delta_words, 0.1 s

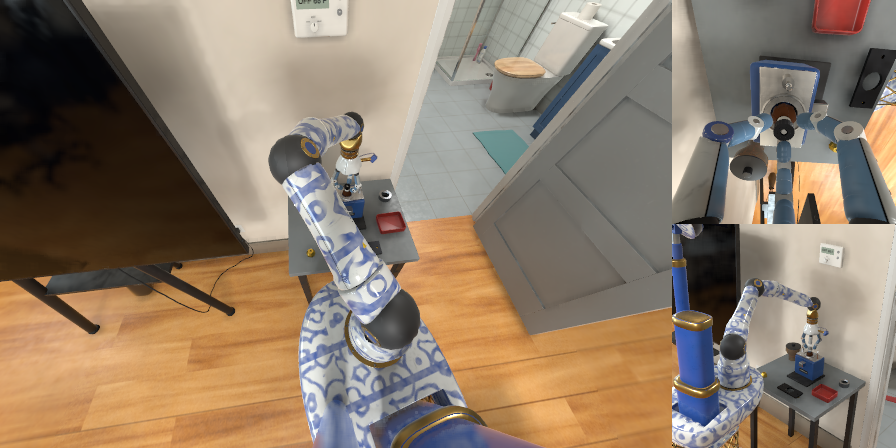R 45 637 609, 0 100 0, -30 0 -95, 33, tips 0 -24 147, 22 13 146, -22 13 146. Base. Camera 1477, 0 83 56, 100 0 0

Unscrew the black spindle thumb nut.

R close 6t500505500i498499500m502499500 B500500500
